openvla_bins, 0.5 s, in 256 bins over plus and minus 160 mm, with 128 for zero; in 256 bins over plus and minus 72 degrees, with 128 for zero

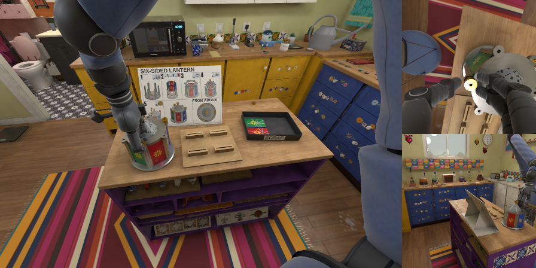R -207 29 537, -1 65 76, -30 -73 62, 28, tips 0 -26 177, 15 24 178, -15 24 178. Camera 555, 0 -73 -68

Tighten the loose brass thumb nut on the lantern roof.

128 128 128 128 134 135 0 128 135 126 128 123 127 128 122 126
